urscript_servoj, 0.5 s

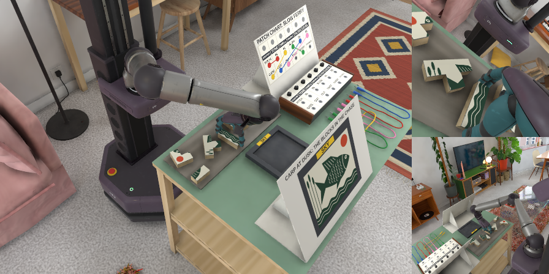R joints 30 62 68 79 -35 106 -142, 480 41 783, 0 0 -100, -100 -3 0, 86, tips 15 -4 124, 24 97 125, 6 98 125, -10 40 66, -21 39 60. Torso joints 498. Base. Camera 955 -614 1725, -43 48 -76, 74 68 1
servoj([0.5286, 1.0896, 1.1853, 1.3798, -0.6152, 1.8426, -2.4763])
rq_move(25)
set_thumb([0.015, -0.004, 0.124])
set_index([0.024, 0.097, 0.125])
set_middle([0.006, 0.098, 0.125])
set_ring([-0.010, 0.040, 0.066])
set_little([-0.021, 0.039, 0.060])
set_torso([0.498])
set_base([0.000, 0.000, 0.0000])

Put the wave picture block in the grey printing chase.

servoj([0.5320, 1.0686, 1.1968, 1.3729, -0.5990, 1.8642, -2.4754])
rq_move(70)
set_thumb([0.015, 0.013, 0.125])
set_index([0.023, 0.088, 0.126])
set_middle([0.006, 0.091, 0.125])
set_ring([-0.010, 0.040, 0.061])
set_little([-0.020, 0.040, 0.055])
